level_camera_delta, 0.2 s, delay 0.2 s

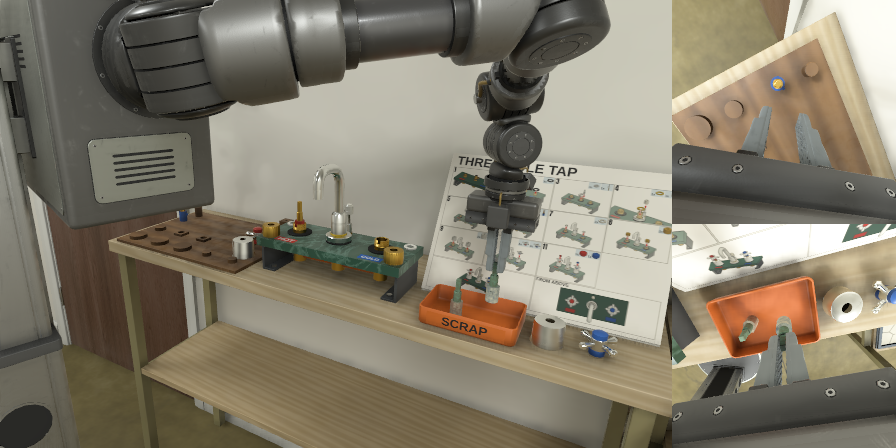R 280 321 764, 0 100 0, 87 0 -50, 7. L -409 331 1295, -9 97 24, 94 0 35, 30. Base. Camera 434, 0 31 95, 100 -1 0

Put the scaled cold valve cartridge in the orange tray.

R500502500500500500493 L498501504498491499500 B500500500
